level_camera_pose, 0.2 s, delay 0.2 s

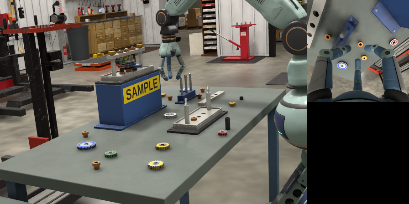R 52 331 1830, 0 100 -1, -92 0 38, 39, tips 0 -28 146, 24 14 146, -24 14 146. Base. Camera 438, -2 23 97, 100 8 0
R513583707500600499408500538039t500500500i500500500m500500500 B500500500

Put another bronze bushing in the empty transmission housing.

R509594711499600500408499540040t500499500
